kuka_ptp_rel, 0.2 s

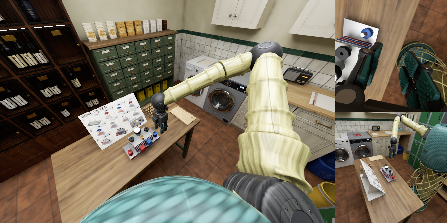R joints 115 47 52 129 92 64 146, 560 -164 220, 0 1 -100, -93 -36 -1, 42. Torso joints 826. Base. Camera 125 -32 818, 66 -27 -70, -38 -92 0

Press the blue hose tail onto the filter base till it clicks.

PTP_REL {A1 0.17, A2 0.12, A3 -0.02, A4 0.37, A5 -0.03, A6 0.05, A7 0.24}
